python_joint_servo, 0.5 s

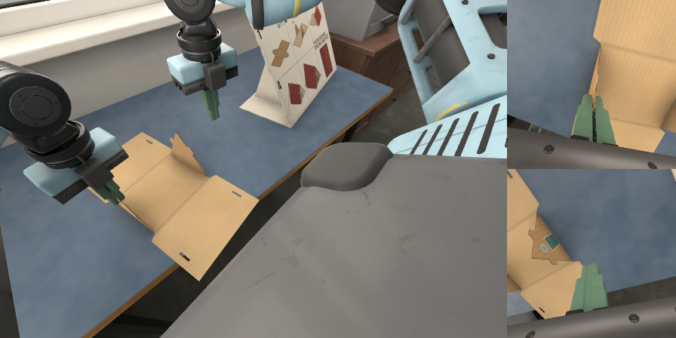R joints -25 131 63 105 109 -83 59, 509 -272 148, 0 0 -100, -16 -99 -1, 0. L joints 128 6 -93 80 96 -89 83, 524 -30 85, -1 1 -100, 15 -99 -1, 1. Torso joints 316. Base. Camera 193 -56 429, 42 -46 -79, -74 -67 0
right.servo_j([-0.438, 2.280, 1.097, 1.829, 1.906, -1.448, 1.021])
right.gripper.move(0.000)
left.servo_j([2.238, 0.101, -1.622, 1.396, 1.670, -1.552, 1.443])
left.gripper.move(0.001)
torso.move(0.316)
base.move(0.000, 0.000, 0.000)

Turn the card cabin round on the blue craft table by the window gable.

right.servo_j([-0.382, 2.121, 1.047, 1.844, 1.871, -1.498, 0.898])
left.servo_j([2.261, 0.102, -1.636, 1.499, 1.692, -1.531, 1.910])
left.gripper.move(0.000)
torso.move(0.314)
